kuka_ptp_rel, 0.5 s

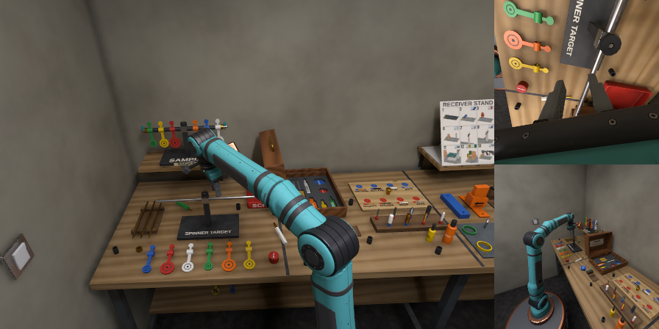R joints -9 6 80 -8 95 101, 706 75 231, 1 -14 -99, 100 -5 1, 34. Base. Camera -215 454 939, 74 -42 -52, -51 -86 -4

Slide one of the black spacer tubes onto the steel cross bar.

PTP_REL {A1 -1.59, A2 -9.78, A3 16.50, A4 -12.78, A5 -3.45, A6 1.88}
